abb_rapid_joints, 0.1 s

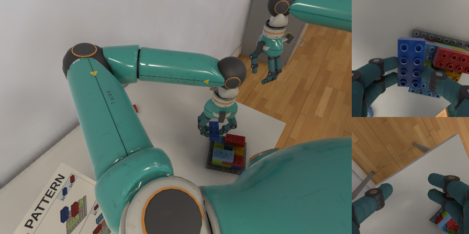R joints 98 58 -63 94 94 -98 -134, 516 -170 161, -7 -1 -100, -98 -21 7, 45, tips 0 -32 145, 12 31 147, -12 31 147. L joints 110 47 -84 125 -90 82 -5, 356 50 109, 1 4 -100, -28 -96 -5, 25, tips 0 21 144, 12 -21 146, -12 -21 146. Torso joints 420. Base. Camera 28 216 640, 61 -9 -79, -20 -98 -5
T_ROB_R: MoveAbsJ [98.3,58.1,-63.3,94.3,93.6,-97.9,-133.8], vmax, fine, tool0;
T_ROB_R: g_MoveTo 45.4;
T_ROB_R: Set_thumb [0.0,-31.8,145.1];
T_ROB_R: Set_index [11.5,30.7,146.5];
T_ROB_R: Set_middle [-11.5,30.7,146.9];
T_ROB_L: MoveAbsJ [110.4,47.1,-83.7,124.5,-90.1,82.1,-4.9], vmax, fine, tool0;
T_ROB_L: g_MoveTo 25.5;
T_ROB_L: Set_thumb [0.0,21.1,144.5];
T_ROB_L: Set_index [11.5,-21.5,146.1];
T_ROB_L: Set_middle [-11.5,-21.5,146.4];
Set_torso [420.2];
Set_base [0.0,0.0,0.0];

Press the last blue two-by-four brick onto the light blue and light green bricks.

T_ROB_R: Set_thumb [0.0,-32.2,145.1];
T_ROB_R: Set_index [11.5,29.9,146.8];
T_ROB_R: Set_middle [-11.5,30.6,146.9];
T_ROB_L: MoveAbsJ [110.6,43.7,-84.2,126.6,-91.2,81.6,-7.0], vmax, fine, tool0;
T_ROB_L: g_MoveTo 10.5;
T_ROB_L: Set_thumb [0.0,-1.8,134.4];
T_ROB_L: Set_index [11.5,-1.9,139.2];
T_ROB_L: Set_middle [-11.5,-2.7,139.8];
Set_base [0.0,0.1,0.0];
